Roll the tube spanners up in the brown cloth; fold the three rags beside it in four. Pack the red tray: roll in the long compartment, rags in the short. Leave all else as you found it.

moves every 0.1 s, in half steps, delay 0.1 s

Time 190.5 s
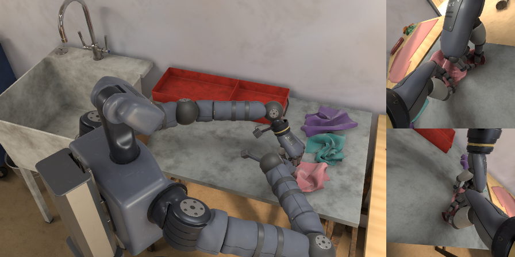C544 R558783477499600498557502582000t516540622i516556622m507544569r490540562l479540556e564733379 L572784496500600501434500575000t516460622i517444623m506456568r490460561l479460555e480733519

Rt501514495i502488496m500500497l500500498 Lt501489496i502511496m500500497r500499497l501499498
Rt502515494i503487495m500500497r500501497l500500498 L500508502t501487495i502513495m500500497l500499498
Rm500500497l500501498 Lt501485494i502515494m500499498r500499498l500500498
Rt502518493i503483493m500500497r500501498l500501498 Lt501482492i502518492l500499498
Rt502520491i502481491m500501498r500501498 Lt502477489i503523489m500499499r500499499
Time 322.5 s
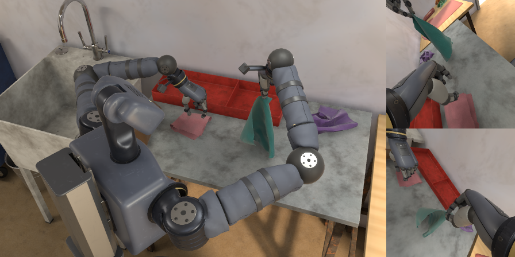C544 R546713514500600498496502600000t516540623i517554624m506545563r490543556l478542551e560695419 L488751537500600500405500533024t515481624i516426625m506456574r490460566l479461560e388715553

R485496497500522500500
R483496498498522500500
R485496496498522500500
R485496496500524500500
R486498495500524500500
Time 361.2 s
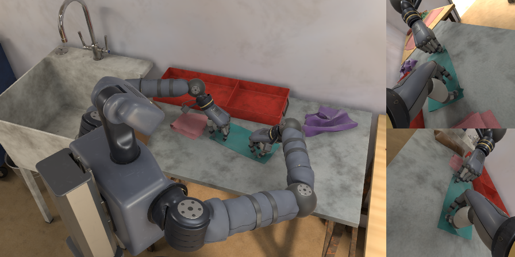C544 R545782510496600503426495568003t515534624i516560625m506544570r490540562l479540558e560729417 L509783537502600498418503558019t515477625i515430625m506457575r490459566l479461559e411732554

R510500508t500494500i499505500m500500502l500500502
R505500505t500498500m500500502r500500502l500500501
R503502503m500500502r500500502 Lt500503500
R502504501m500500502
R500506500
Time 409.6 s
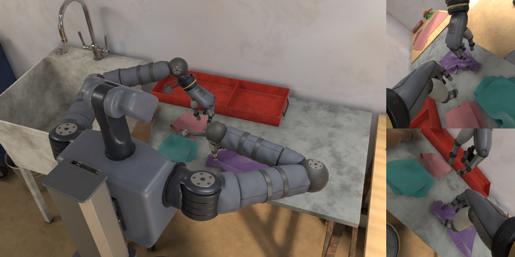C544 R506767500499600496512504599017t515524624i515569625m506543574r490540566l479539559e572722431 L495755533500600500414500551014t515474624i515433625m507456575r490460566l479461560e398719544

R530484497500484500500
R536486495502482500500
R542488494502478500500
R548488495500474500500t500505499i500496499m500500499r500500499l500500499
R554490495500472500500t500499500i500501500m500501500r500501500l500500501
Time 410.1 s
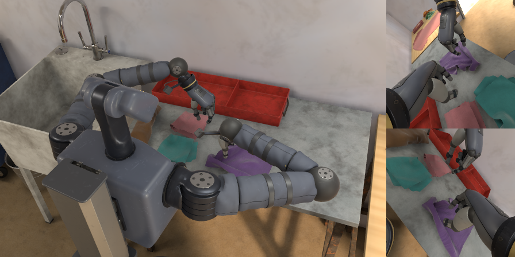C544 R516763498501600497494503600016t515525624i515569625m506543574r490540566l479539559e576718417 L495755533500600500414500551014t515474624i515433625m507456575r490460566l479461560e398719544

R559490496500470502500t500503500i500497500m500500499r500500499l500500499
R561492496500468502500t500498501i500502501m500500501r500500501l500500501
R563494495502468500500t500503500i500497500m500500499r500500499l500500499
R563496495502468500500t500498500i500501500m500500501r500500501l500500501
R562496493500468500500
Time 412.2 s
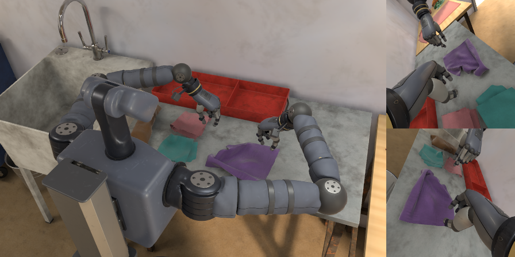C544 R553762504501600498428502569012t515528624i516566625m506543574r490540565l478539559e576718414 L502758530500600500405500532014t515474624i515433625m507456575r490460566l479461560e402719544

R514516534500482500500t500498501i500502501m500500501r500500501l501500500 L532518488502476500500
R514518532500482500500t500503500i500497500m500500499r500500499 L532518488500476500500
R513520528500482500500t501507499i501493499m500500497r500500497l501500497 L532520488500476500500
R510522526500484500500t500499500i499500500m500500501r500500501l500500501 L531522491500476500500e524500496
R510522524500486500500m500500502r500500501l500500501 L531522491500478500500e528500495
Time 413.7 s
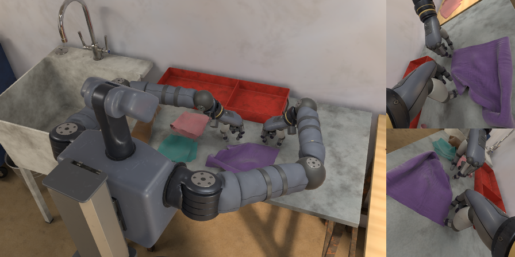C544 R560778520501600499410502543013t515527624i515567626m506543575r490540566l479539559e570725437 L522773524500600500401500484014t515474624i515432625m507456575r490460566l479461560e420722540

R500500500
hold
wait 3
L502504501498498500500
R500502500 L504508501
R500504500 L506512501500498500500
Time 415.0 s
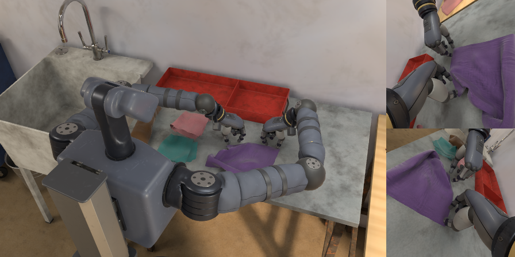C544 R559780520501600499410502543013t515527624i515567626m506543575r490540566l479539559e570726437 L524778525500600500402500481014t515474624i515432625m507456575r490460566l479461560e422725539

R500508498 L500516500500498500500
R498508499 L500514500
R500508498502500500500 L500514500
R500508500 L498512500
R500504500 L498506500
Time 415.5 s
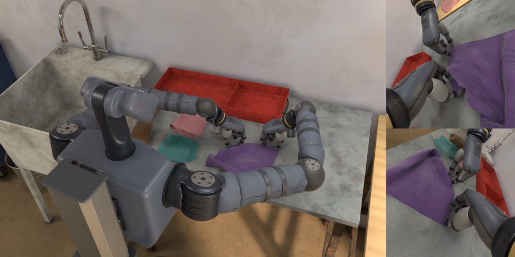C544 R559782520501600499410502543013t515527624i515567626m506543575r490540566l479539559e570727436 L524782525500600500402500480014t515474624i515432625m507456575r490460566l479461560e422727538

hold
L500500500
hold
R500500500
R500502500 L500502500
R500504500
R500506500 L500502500
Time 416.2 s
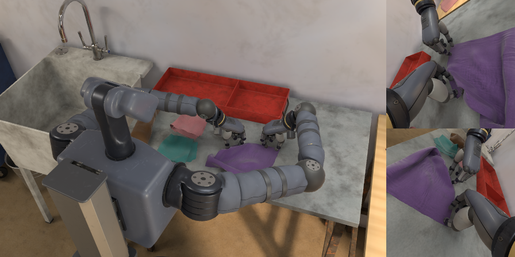C544 R559783520501600499410501543013t515527624i515567626m506543575r490540566l479539559e570727436 L524783525500600500402500480014t515474624i515432625m507456575r490460566l479461560e422728538

R500506500t500501500i500499500 L500502500t500498500i500502500
R500506500t500505499i500495499m500500499r500500499 L500504500t501493499i501506499m500500499r500500499
Rt501510498i501490498m500500497r500500497l500500497 Lt501486497i502513497m500500497r500500497l500500498
R500506500t501511497i502489497 Lt502481494i503518494l500500497
R500506500t501507498i501493498m500500497r500500497l501500497 L502504501t501487496i502512496m500500497r500500497
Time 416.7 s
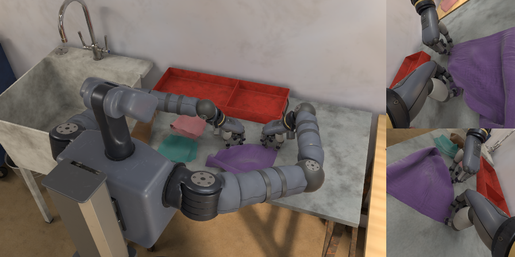C544 R559783520501600500410501543004t515533623i516561624m506543572r490540564l479539558e570728436 L524783525500600500402500480001t516465622i516441623m507456573r490460565l479461558e422728538

Rt500501500i500499500m500500497r500500497l501501498 Lt500497499i500503499m500500497r500500497l501500497
R500504498t499497501i499502501m500500497r500500497l501501498 Lt499501501i499499501m500500497r500500497
R502506500i499503501m500500497l500500498 L500502500t500503502i499497502m500500497r500500497l501499498
R502506500t499496501m500501498r500501499l500500499 L500504500t500504502m500500497r500500497l500499498
Ri500504501m500501500r499501500 Li500497502r499499499
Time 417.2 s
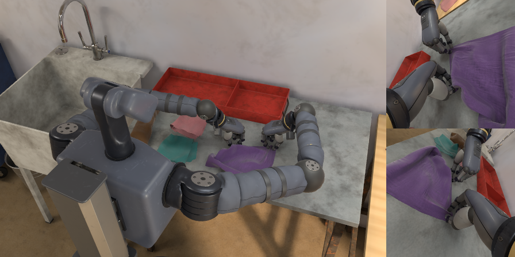C544 R559783520501600500410501543000t515536622i516558624m506543568r490540560l479540554e570728436 L524783525500600500402500480000t516461622i516444623m507456568r491460560l479460554e422728538

Rt500497501i500503501m500500501r499501501l500500501 Ll499499500
R500508500t500499501i500502501 Lt500504501i499497501m500500501r500499501l500500501
Rt500500501i499500501 Lt500506501i499495501m500499504r500500502l500501504
Rm500500499r500501499l500500499 Lt500507501i499493501m500500505r500499504l500501503
L500504502m499499504r500499504l500500503
R502508500l501500500 Lt500506501i499494501m499500502r500499503l500500502
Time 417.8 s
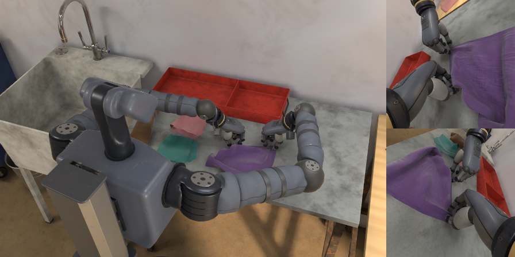C544 R559783520502600500410501543001t515535623i516558624m506544569r490541561l478540555e570728436 L524783524500600500402500480002t515466623i516441624m507456570r490459562l478460557e422728538

Rm500500501r500500501l501500501 Lt500503501i499496501m500501503r500501503l501501502
R500506500t500499501i500502501m500500502r500500502l501500502 Lt500496499i500503499m500501502r500501501
Rt500498501i499503501l500499503 L502506501t501488497i502511497m500500498r500500498l501500498
Rt500497501i499504501m500500502r500500502l500499504 Lt502482494i503517494m500500497r500500497
Rt500499501i500502501m500500505r500499504 L500504500i502514495m500500497r500500497
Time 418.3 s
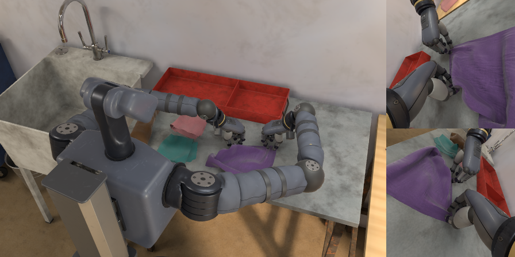C544 R559783520502600500410501543001t515535624i516558625m507544570r490541562l479539558e570728436 L524784525500600500402500480000t516461622i517446623m506456571r490459563l479461557e422729538

Ri500502501m500500502r500500502 Lt501489496m500500497r500500497l501500498
Rt500500501i500500501m500500503r500499503 Lm500500497l501500498
R500508500t501506498i501494498m500500501r500499501 L502504501t501489496i502511496m500500497r500500497l500500498
Rt501513496i502487496m500500498r500500498l501500498 Lt501488496m500500497r500500497l500500498
Rt501514496r500500497 Li502512495m500500497l500500498
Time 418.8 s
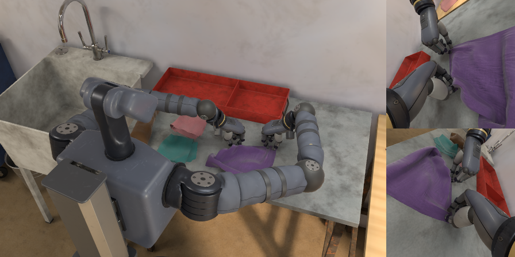C544 R559783520502600500410502543000t515537624i516556625m507544574r490540566l479539559e570728436 L525784525500600500402500480000t516460622i517446623m506456568r490459560l479461555e422729538

R500506500t501512496i502489496m500500497r500500497l501501497 Lt501487496m500500497r500499497l500499498
Rt501514495i502486494m500500497r500500497l501500497 Li502513495m500500497
Rt502515494i503485493m500500497 L502506501m500499498l500499499
Rt502516494i503484493m500500497r500500497l500500498 Lm500499498r499499499l500499499
R502508500m500500497r500500497l500500498 Lt501487495i502514494
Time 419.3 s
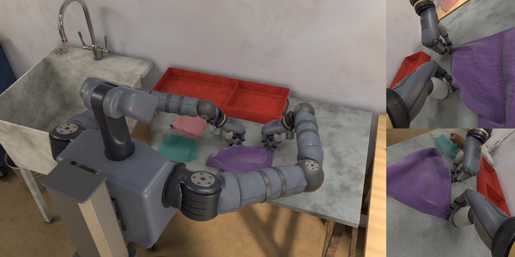C544 R558783520501600500410501543000t516540623i518555624m507544568r490540561l479539555e570728437 L525783525500600500402500480000t516460622i516445624m506455564r490459557l479459552e423729538

Rm500500497l500500498 L500504502r499499499l500499499
Rm500500497r500501497l500501498 Lr500499499
Rm500500497
Rm500501498l500501499 L500506502
Rr500501499l500501499
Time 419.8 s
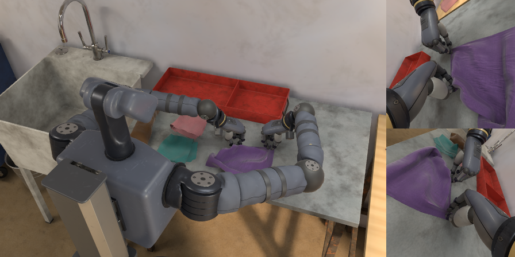C544 R559783520501600500410501543000t516541623i518555624m507545563r490542557l478541551e569728437 L525783525500600500402500480000t516460622i516445624m507455563r490457556l478458551e423729538

Rm500501499
Rr499501499l500501499
Rr499501499
R500506500 L500504502500502500500
R500496498r500501500 L500494502500504500500
R500486498498498500500 L500484502500508500500
R500476498500496500500i502483493 L499474502500512500500
R496468499500496500500 L496468501500512500500
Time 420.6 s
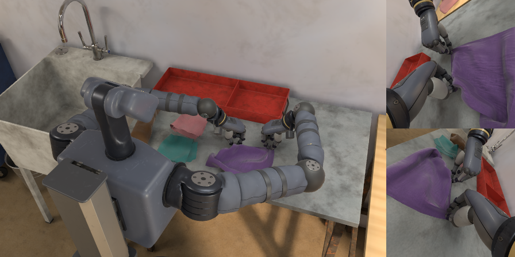C544 R559782520501600499410502543000t516541623i518555625m507545563r490543556l478542551e570727436 L525782525500600500401500484000t516460622i516445624m507455563r490457556l478458551e422728538

R495466497 L497466503500512500500
R497466497500498500500 L499466504500514500500
R497466497t500516493 L499464504500516500500
R496464499500498500500 L497462503500516500500
R496462499 L495460505500518500500
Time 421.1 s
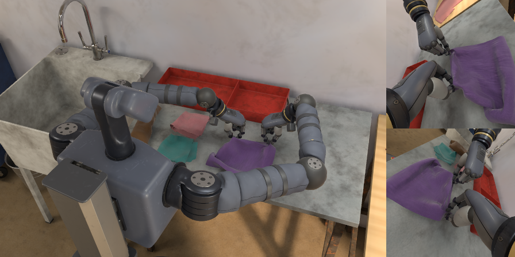C544 R558773519501600499409502540000t517540623i521554625m507545563r490543556l478542551e571724436 L525773526500600500400500497000t516460622i516445624m507455563r490457556l478458551e421723539

R493460498500498500500 L496460507500518500500
R493458498 L496460507500518500500
R493458498498498500500e502478500 L496460509500520500500
R493458498e502476501 L497458511500520500500e504476501
R493458498 L494458510500520500500
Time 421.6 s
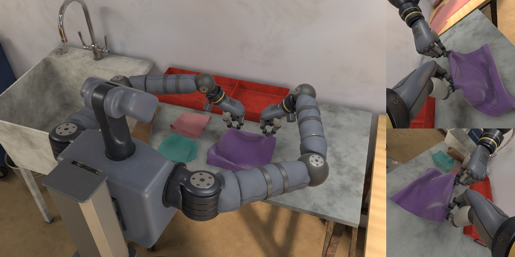C544 R556761519501600499408502539000t517540623i521554625m507545563r490543556l478542551e571718436 L523760528500600500401500516000t516460622i516445624m507455563r490457556l478458551e421717540

R493458498 L494456510500520500500
R494456499 L496458509498518500500
R494456501 L497456511500518502500
R494458499500498500500 L497456511500516502500
R496458499 L496458509500514500500
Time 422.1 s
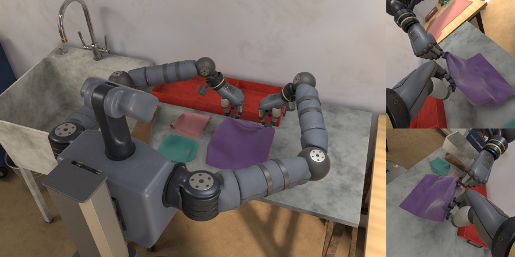C544 R554748519501600499408502539000t517540623i521555625m507545563r490543556l478542551e571714437 L522748531500600500406500534000t515459622i516445624m507455563r490457556l478458551e423713540

R496458501 L496460509500514500500
R496458501 L498458509500514500500
R496460501e499476504 L498460507500512500500e507492496
R496462501e499480502 L498462507500510500500e511476495
R496464499e497484505 L498462509500510502500
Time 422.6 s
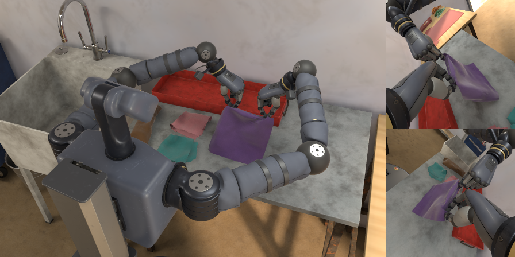C544 R553737519501600499408501538000t517540623i521555625m507545563r490543556l478542551e571708439 L522737533500600500411500545000t515459622i516445624m507455563r490457556l478458551e426708539

R498464500e496482509 L500462508500510502500
R498464500 L499466506500510500500
R498468500 L499470506500508500500
R496470501 L499470504500506500500
R498472500 L499470504500506500500
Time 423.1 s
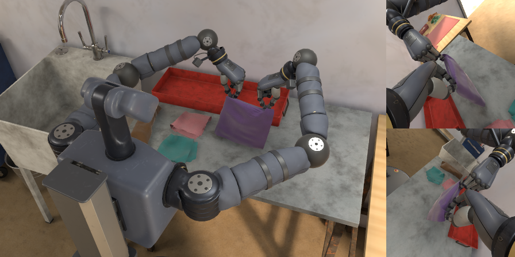C544 R552728519501600499408501538000t517540623i521555625m507545563r490543556l478542551e570704441 L522727535500600500415500553000t515459622i516445624m507455563r490457556l478458551e430703536

R500476500 L497476505
R500486500 L499486502500502500500
hold
hold
hold
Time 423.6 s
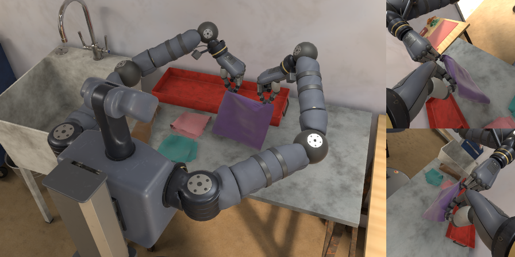C544 R551723519501600499408501538000t517540623i521555625m507545563r490543556l478542551e569703441 L522723536500600500417500555000t516459622i516445624m507455563r490457556l478458551e431701536

hold
hold
hold
hold
hold
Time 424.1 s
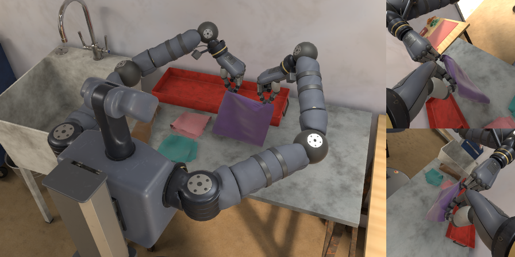C544 R551723519501600499408501538000t517540623i521555625m507545563r490543556l478542551e569703441 L522723536500600500417500555000t516459622i516445624m507455563r490457556l478458551e431701536

hold
hold
hold
hold
hold
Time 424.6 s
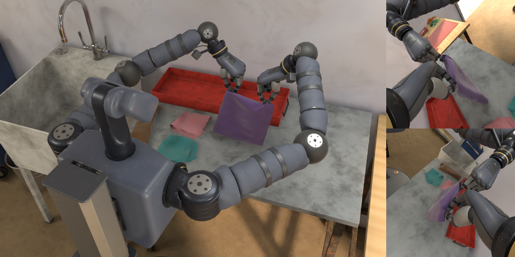C544 R551723519501600499408501538000t517540623i521555625m507545563r490543556l478542551e569703441 L522723536500600500417500555000t516459622i516445624m507455563r490457556l478458551e431701536

hold
hold
hold
hold
hold
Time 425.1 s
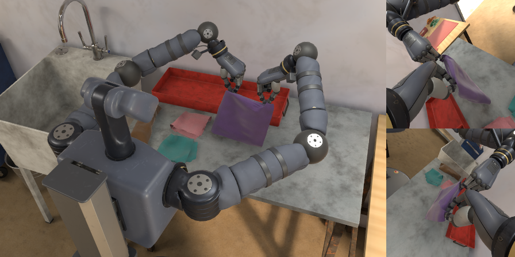C544 R551723519501600499408501538000t517540623i521555625m507545563r490543556l478542551e569703441 L522723535500600500417500555000t516459622i516445624m507455563r490457556l478458551e431701536

hold
hold
hold
hold
hold
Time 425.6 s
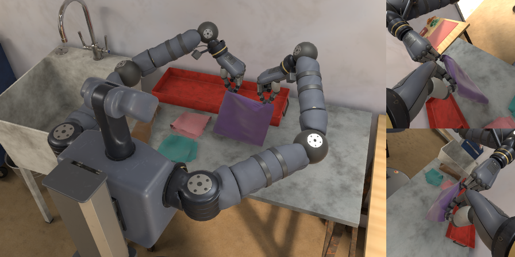C544 R551723519501600499408501538000t517540623i521555625m507545563r490543556l478542551e569703441 L522723535500600500417500555000t516459622i516445624m507455563r490457556l478458551e431701536

hold
hold
hold
hold
hold
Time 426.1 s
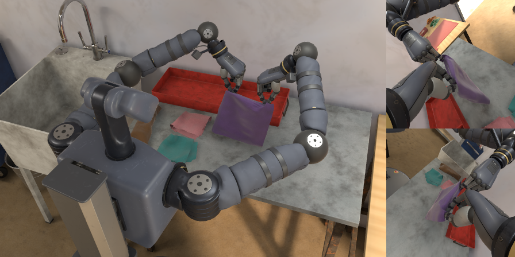C544 R551723519501600499408501538000t517540623i521555625m507545563r490543556l478542551e569703441 L522723535500600500417500555000t516459622i516445624m507455563r490457556l478458551e431701536

hold
hold
hold
hold
hold
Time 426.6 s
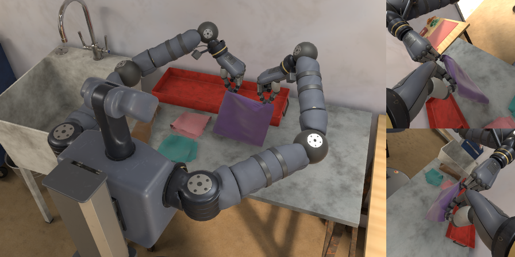C544 R551723519501600499408501538000t517540623i521555625m507545563r490543556l478542551e569703441 L522723535500600500417500555000t516459622i516445624m507455563r490457556l478458551e431701536

hold
hold
hold
hold
hold
hold
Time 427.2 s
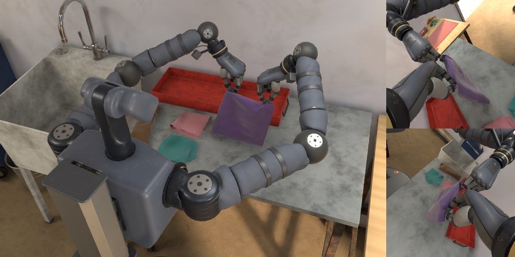C544 R551723519501600499408501538000t517540623i521555625m507545563r490543556l478542551e569703441 L522723535500600500417500555000t516459622i516445624m507455563r490457556l478458551e431701536

B508500500
B522500500
B534500500
B536500500
B528500500
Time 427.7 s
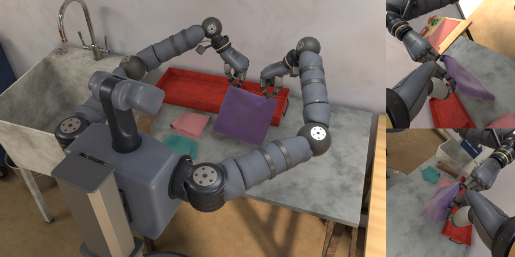C544 R558724531501600499408501538000t517540623i521555625m507545563r490543556l478542551e575703452 L528723547500600500417500555000t516459622i516445624m507455563r490457556l478458551e437701547

B513500500
hold
hold
hold
hold
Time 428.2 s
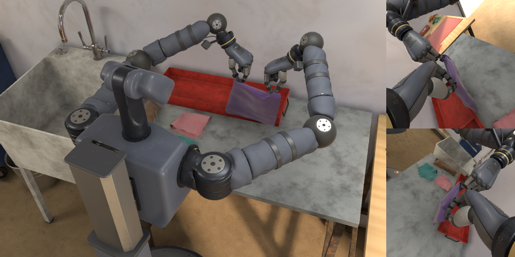C544 R559723533501600499407501538000t517540623i521555625m507545563r490543556l478542551e577703454 L529723549500600500417500555000t516459622i516445624m507455563r490457556l478458551e438701550

hold
hold
hold
hold
hold
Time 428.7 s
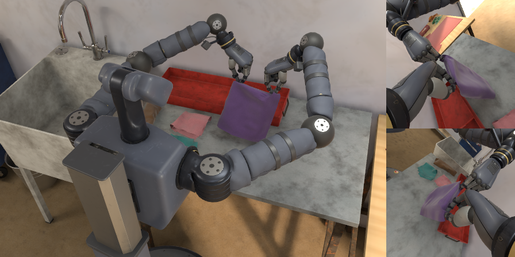C544 R559723533501600499408501538000t517540623i521555625m507545563r490543556l478542551e577703455 L529723549500600500417500555000t516459622i516445624m507455563r490457556l478458551e439701550

hold
R517504504 L517504504
R532504505 L532504503
R537504499 L538504495
R538504497 L537504493
